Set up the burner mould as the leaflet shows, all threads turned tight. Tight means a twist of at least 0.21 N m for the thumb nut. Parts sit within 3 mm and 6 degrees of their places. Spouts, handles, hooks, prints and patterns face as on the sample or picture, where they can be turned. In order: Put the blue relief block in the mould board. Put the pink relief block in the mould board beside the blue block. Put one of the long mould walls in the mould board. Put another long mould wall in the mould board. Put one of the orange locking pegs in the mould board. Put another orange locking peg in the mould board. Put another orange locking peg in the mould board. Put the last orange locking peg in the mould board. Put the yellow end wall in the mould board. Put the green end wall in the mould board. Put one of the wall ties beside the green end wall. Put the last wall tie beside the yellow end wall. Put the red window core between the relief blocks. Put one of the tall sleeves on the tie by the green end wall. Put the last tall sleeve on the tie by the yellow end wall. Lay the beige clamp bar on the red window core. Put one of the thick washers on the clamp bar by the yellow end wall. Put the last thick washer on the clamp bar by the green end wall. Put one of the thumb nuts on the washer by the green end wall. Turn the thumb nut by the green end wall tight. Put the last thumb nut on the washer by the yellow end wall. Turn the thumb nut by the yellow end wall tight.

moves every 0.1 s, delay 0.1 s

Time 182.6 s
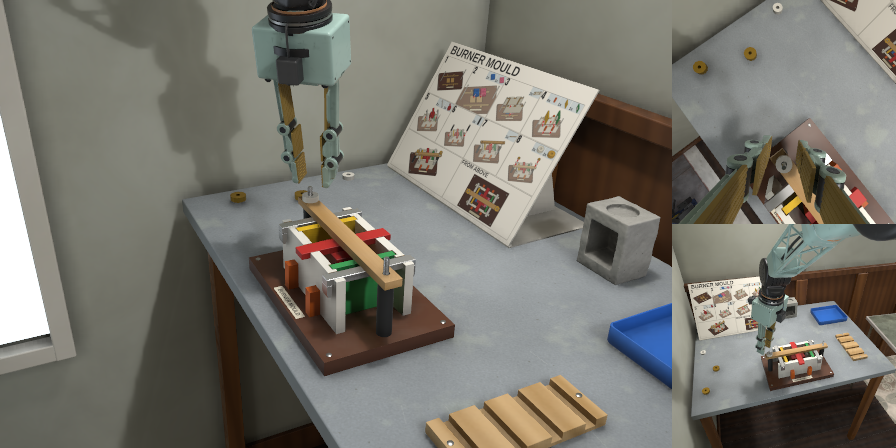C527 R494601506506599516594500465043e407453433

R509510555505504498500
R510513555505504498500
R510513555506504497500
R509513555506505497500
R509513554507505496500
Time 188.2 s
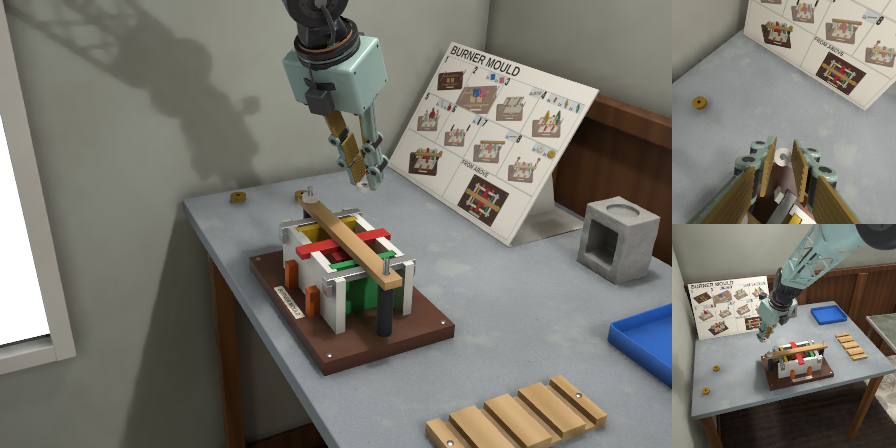C527 R515603506524591535583499444025e414456427

R506489445
R505489444
R505489443
R505490443
R505491444
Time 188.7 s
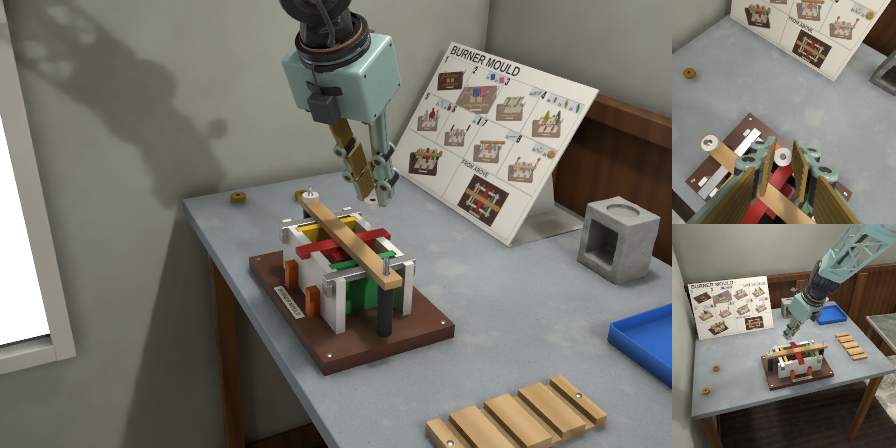C527 R517597477524591535583499444025e413446410

R505492445
R506495448
R505498454
R504502463
R503505476
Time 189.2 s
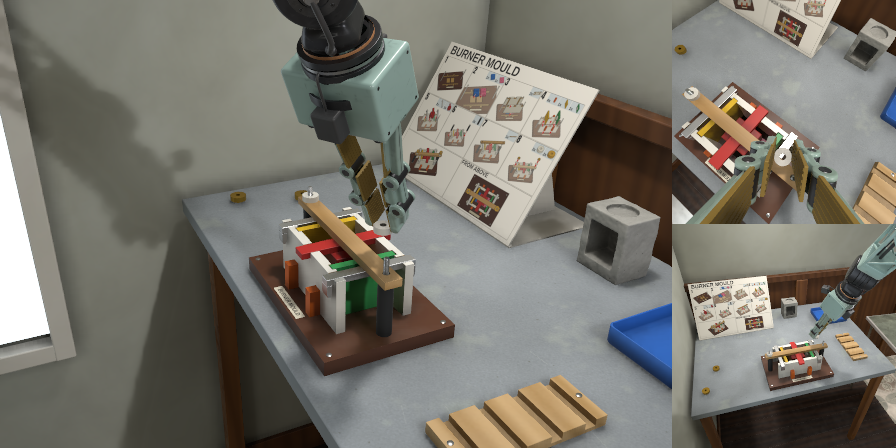C527 R519593449523591535583500444025e414440393

R502506487
R501506495
R500503498499501500500
R500500500
hold
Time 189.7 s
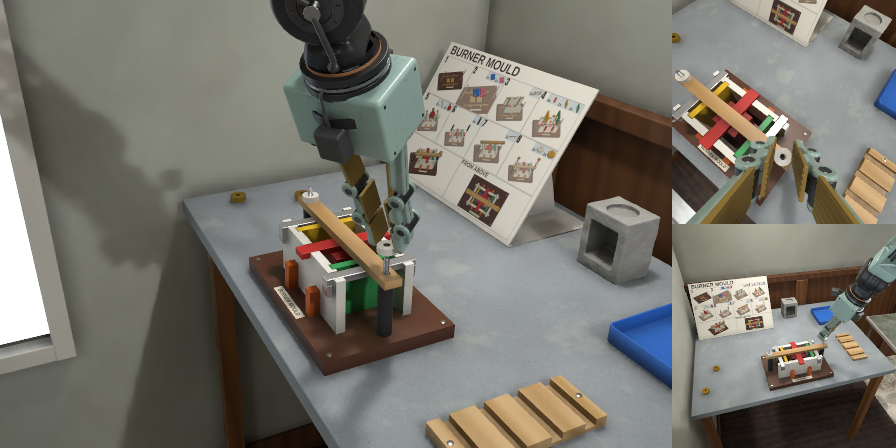C527 R520596442523591534583500444025e415440390

hold
R500502501
R501504501
R501506501
R501507501
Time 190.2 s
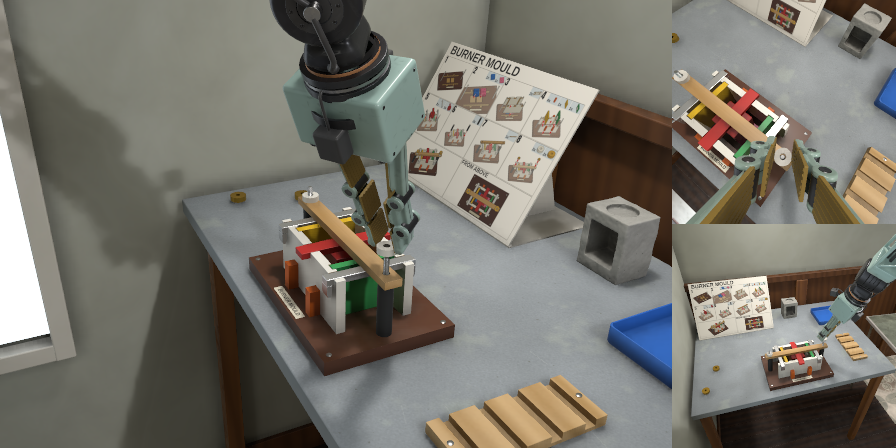C527 R520596442523591533583500443025e415440390

R500508501
R500508500
R500509500
R500510500
R500511500
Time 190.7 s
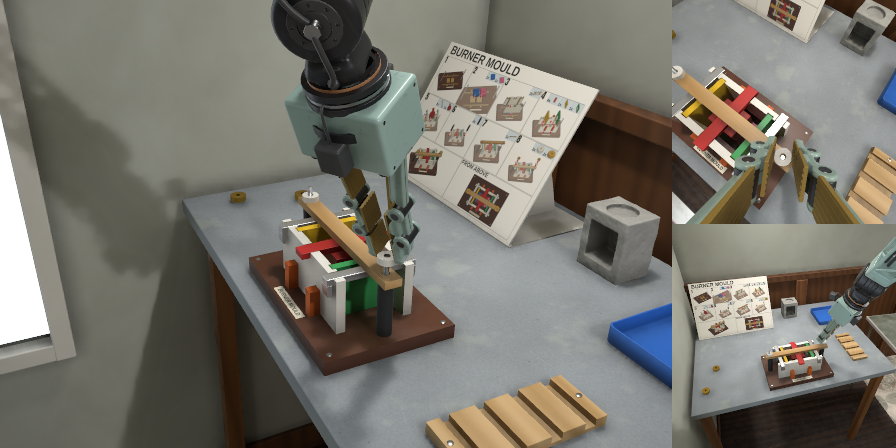C527 R520600442523591533582500443025e417443391

R500508500
R500506500
R500504500
hold
hold
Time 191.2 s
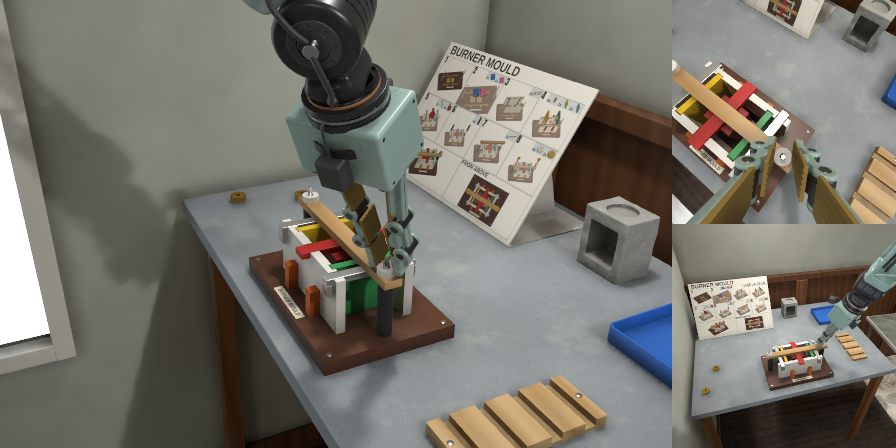C527 R520604442523591533583500444025e419444391

R500502500500500500513
hold
hold
hold
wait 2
R500497500
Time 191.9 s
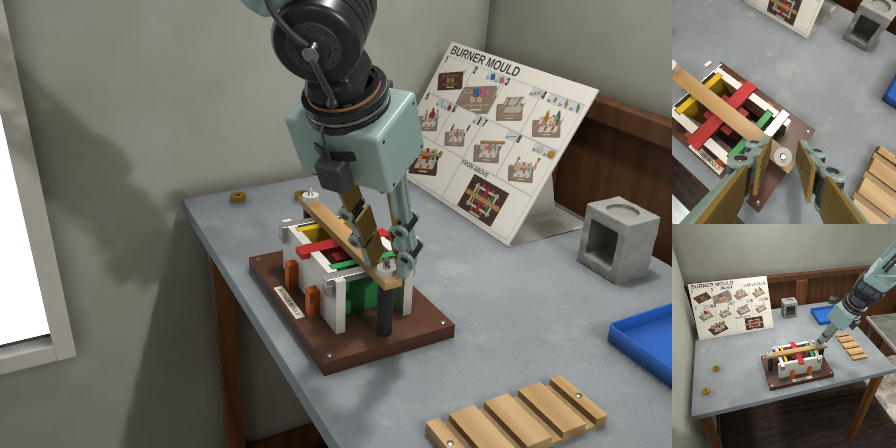C527 R520605442523591534582500443038e419445391

R500490500
R498481503500499500500
R495473515499496501500
R491471529498492502513
R488478542497489502500
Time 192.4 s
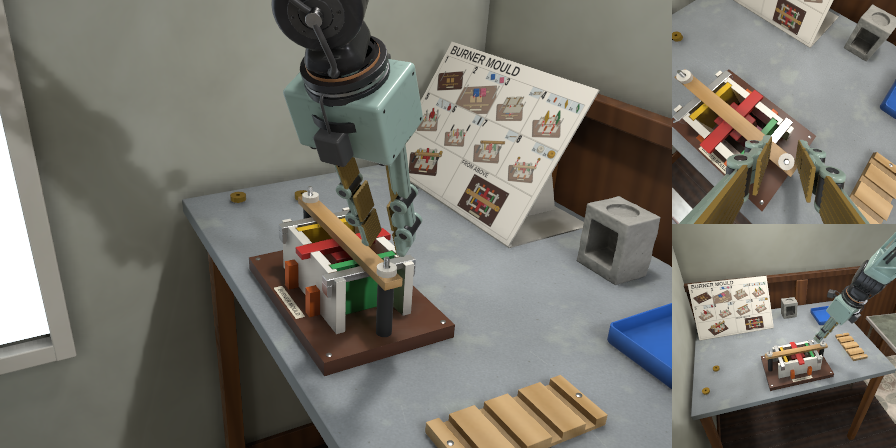C527 R519596446521592534585500447038e416441392

R486487549496488502500
R485494554496487502500
R484496555496486502500
R484499553497485502500
R484499553497484502500
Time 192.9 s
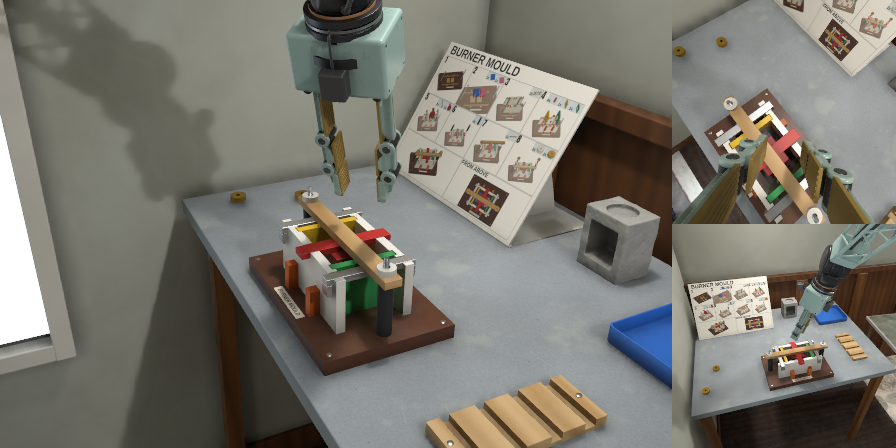C527 R511590472511595530595500468051e413443406

R485501553496484501500
R485502554496484501500
R484503554496484500500
R485504554496483500500
R483505554496483500500
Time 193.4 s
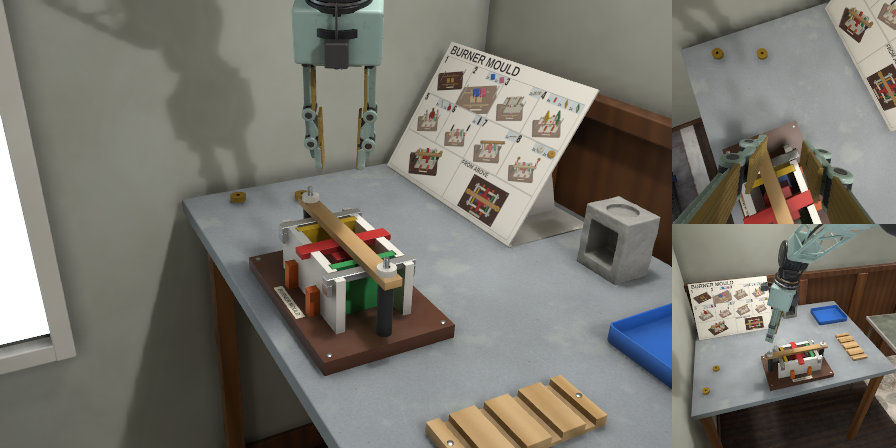C527 R503591500501597522600500497051e413453424

R484507553496483500500
R484509553496483499500
R485510552496484498500
R485513552496484498500
R485516552497484498500
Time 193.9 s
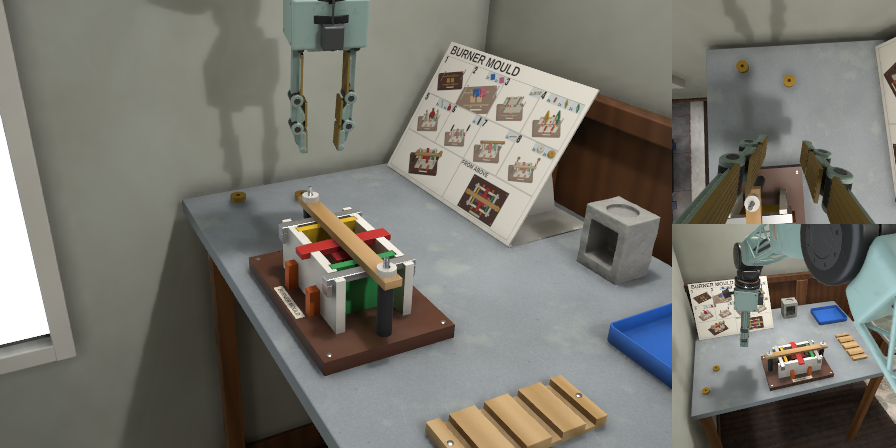C527 R495595528496599512596501527051e412470445

R486521551497485498500
R487525547497485498500
R488531544497486497500
R489537539498487497500
R491541532499488497500
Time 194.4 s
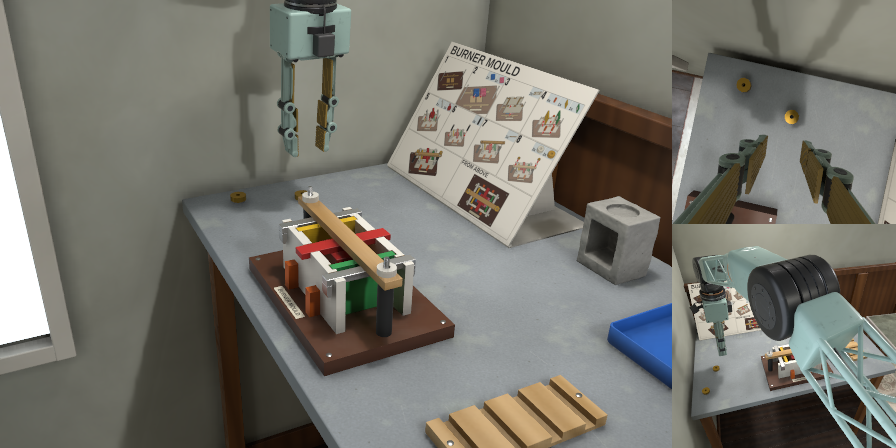C527 R488607553497600503585501552051e410495466

R495542523499490498500
R497538514499492498500
R499530507500495498500
R501519502501497498500
R501511500501498499500
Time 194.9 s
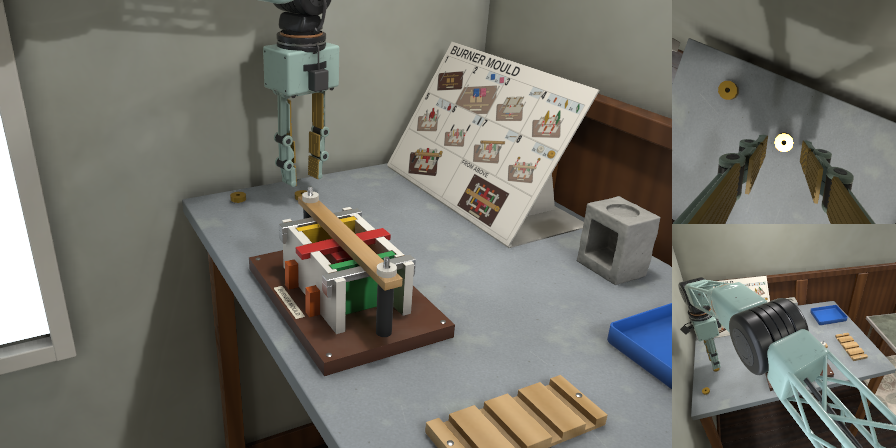C527 R486625562499600499576501565051e409516476

hold
R500501500
hold
hold
R499506500
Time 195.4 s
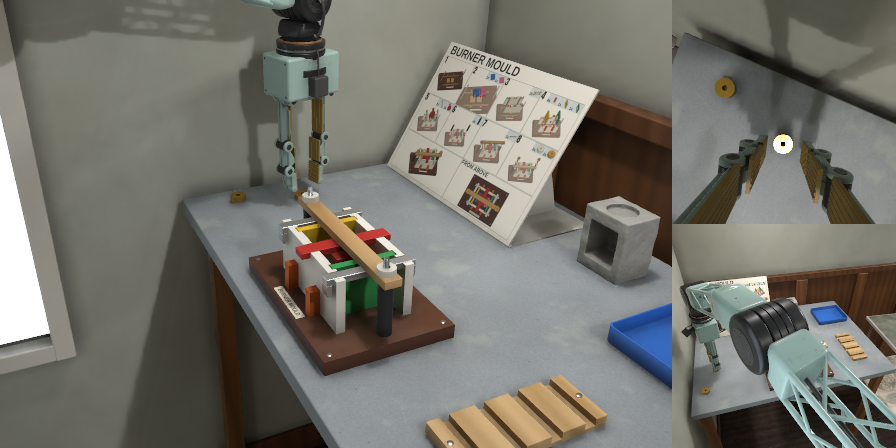C527 R486627562500600500575500566051e409515476

R498512500
R498516500
R499514501
R500509501
R500505500
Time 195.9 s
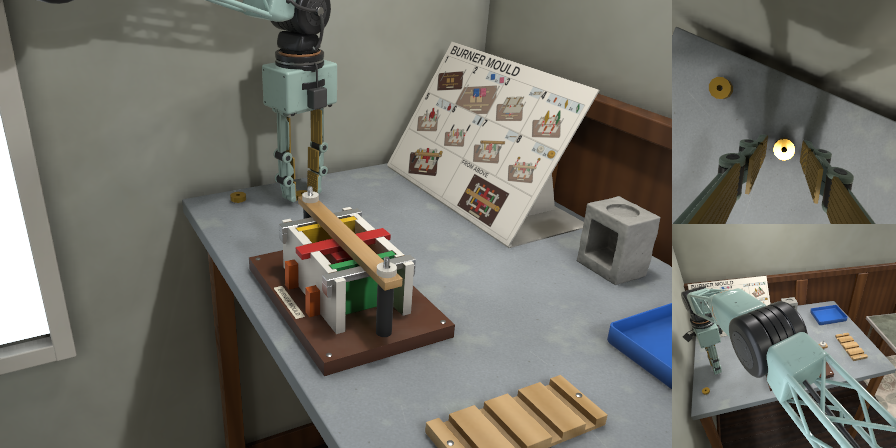C527 R485633562500600500576500566051e409518477

R500501500
R500500500
hold
R500500500500500500467
hold
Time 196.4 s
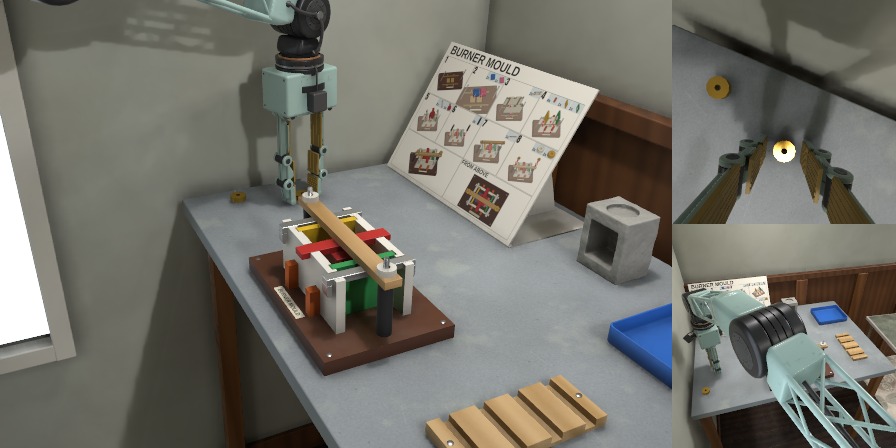C527 R485634562500600500576500566051e409518477

hold
hold
hold
hold
R501495500
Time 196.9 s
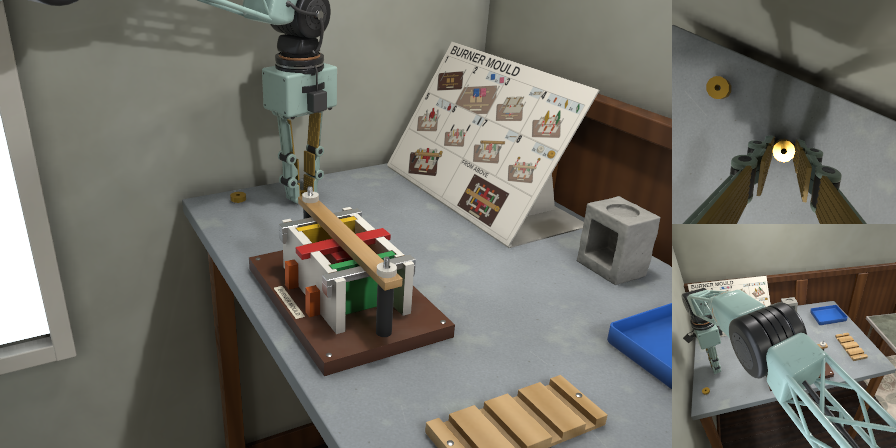C527 R485634562500600500576500566031e409518477

R501486500
R502471495500498500500
R503458486500495500500
R506453474500493500500
R510456464500493501500
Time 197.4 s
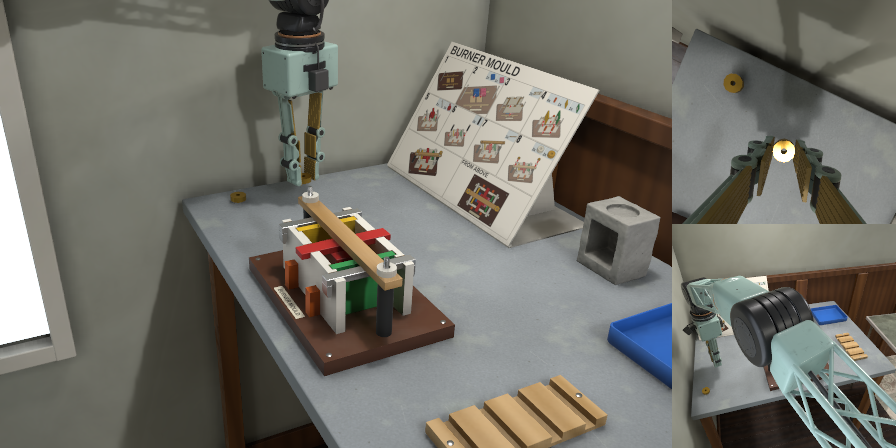C527 R486621558501600500572499569031e408509475

R513464457499492501500
R514470453499491501500
R515474451498491501500
R515478449498491501500
R516481448498490501500
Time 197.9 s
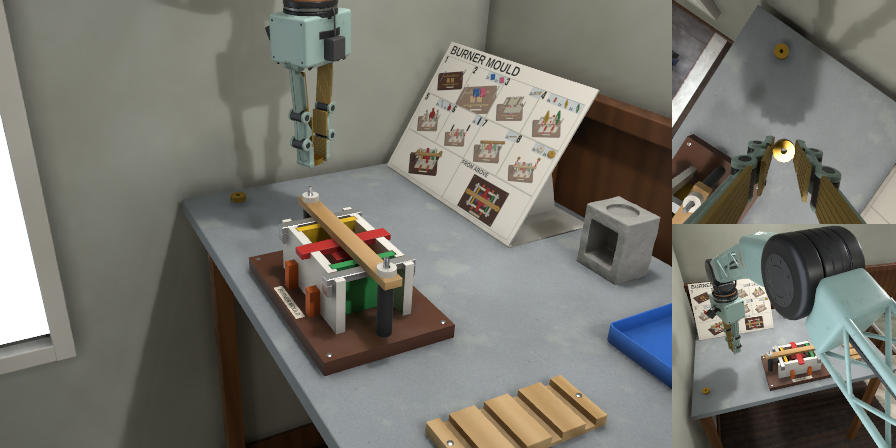C527 R493604535501600501561499579031e410483460

R516483446499490501500
R516485446499490501500
R516487445499490500500
R516488446498489500500
R516489446498489500500
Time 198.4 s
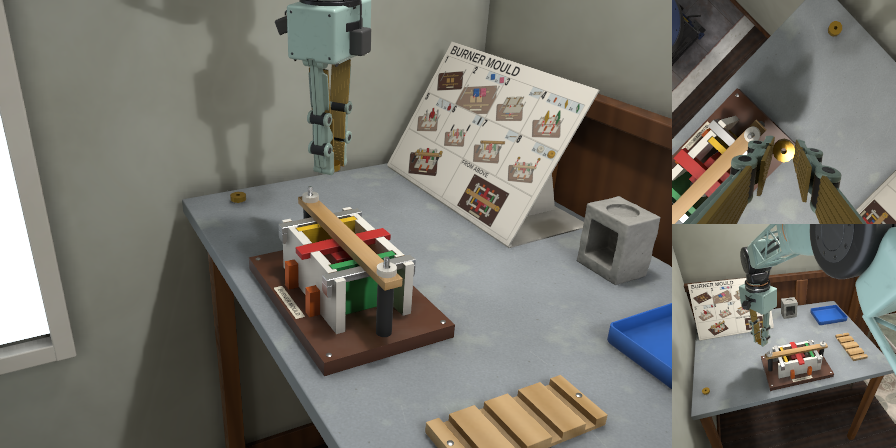C527 R501596506500600501545499589031e413467442

R516490446498490501500
R516491445499490501500
R517491445499490500500
R516493445499490500500
R516494445499491500500
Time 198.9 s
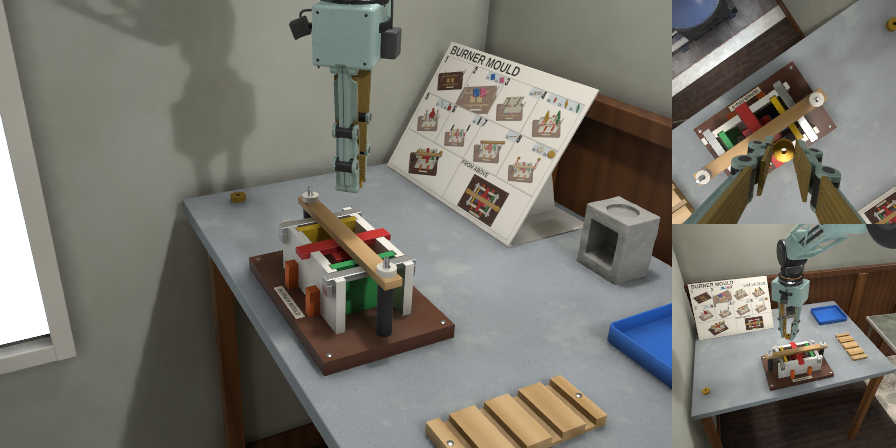C527 R509592478500600501527499596031e416458426

R516496445499492500500
R516499446498492500500
R516501449498493500500
R513507456499494500500
R510513466499495500500
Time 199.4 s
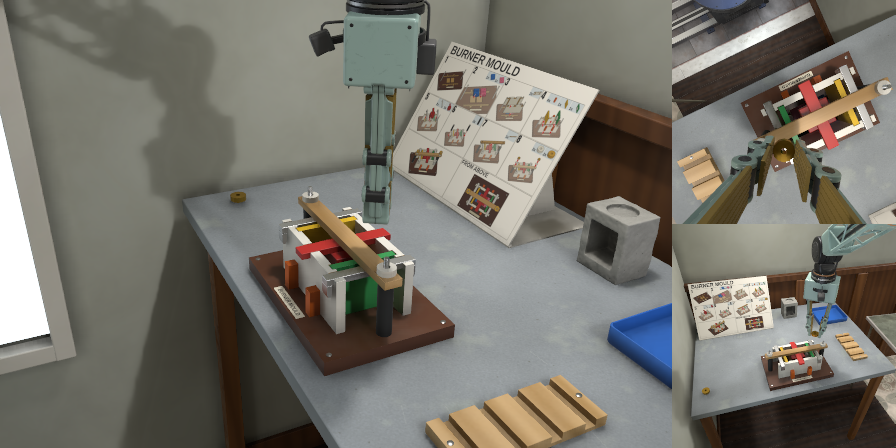C527 R517591450500600501512499599031e420453410

R506514478
R503513489498498499500
R501508497
hold
hold
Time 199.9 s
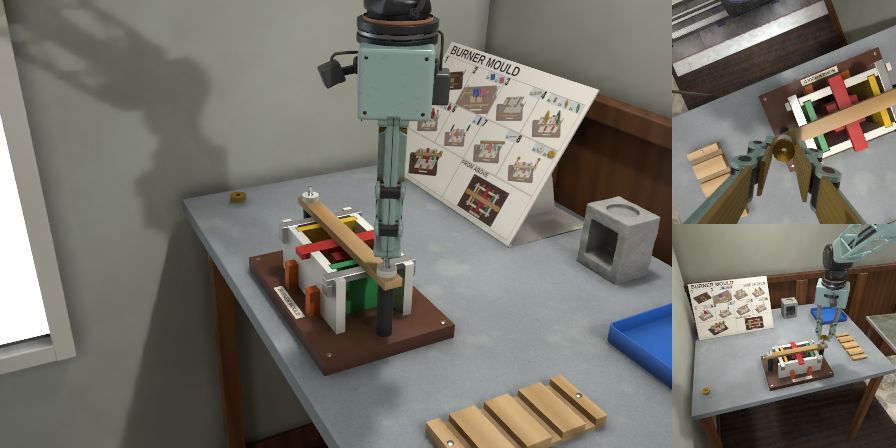C527 R520597442500600500508500600031e423454405

hold
hold
R500502500
R499504500
R499506500
R500506500501500500500
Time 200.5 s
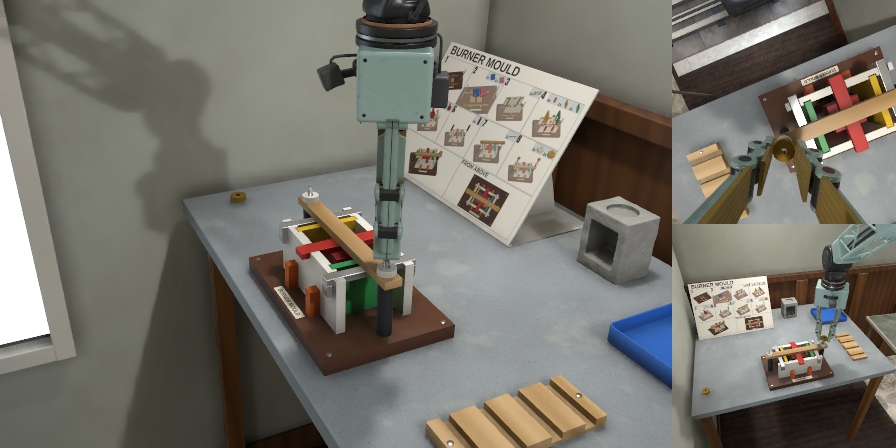C527 R519598442500600500508500600031e423455405

R500506500
R500506500
R500506500
R500505500
R500504500
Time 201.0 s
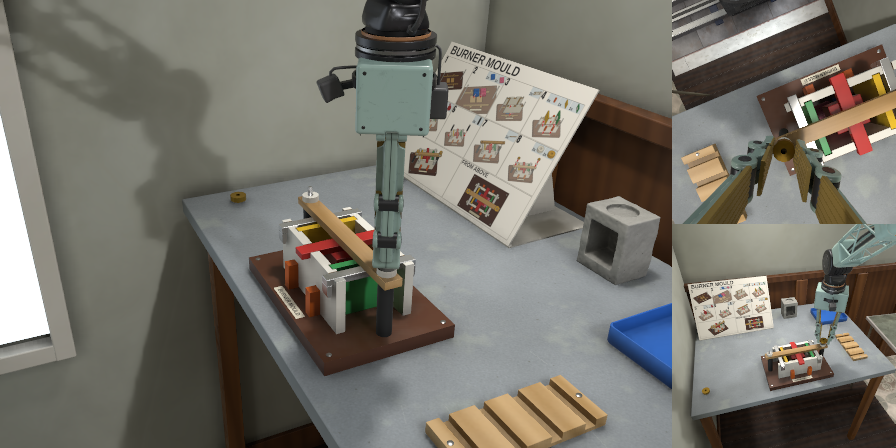C527 R519601442500600500508500600031e424456405

R500502500
hold
hold
R500501500500516500500
R500501501500533500500
R500501501500541500500
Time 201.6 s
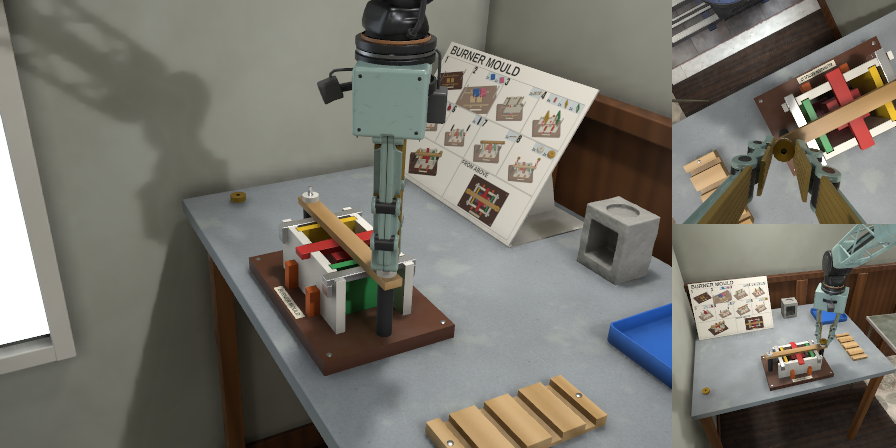C527 R519602442500600500523500597030e424456405

R500501501500541500500
R500501500500540500500
R500501500500540500500
R500501500500541500500
R500501500500541500500
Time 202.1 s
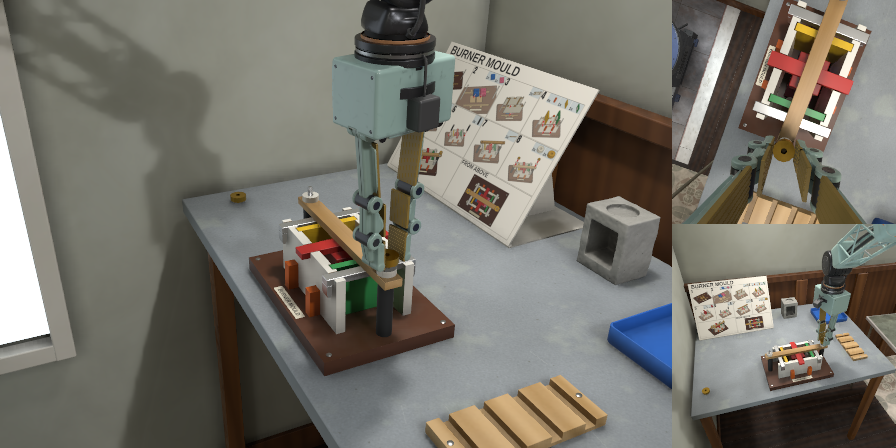C527 R519602442500600500583500556030e424456406

R500501500500540500500
R500501500500540500500
R500501500500541500500
R500501500500541500500
R501501500500540500500
